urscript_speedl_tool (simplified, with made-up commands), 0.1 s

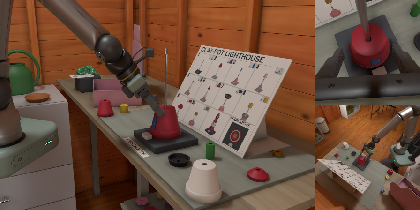R 0 273 876, 61 79 11, 17 0 -99, 83. Base. Camera 392, 0 29 96, 100 -1 0

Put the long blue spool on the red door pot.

speedl(in_tool([0.034, -0.134, -0.092, 0.38, 0.01, -0.50]), a=5)
rq_move(63)
set_base([0.000, 0.000, 0.00])
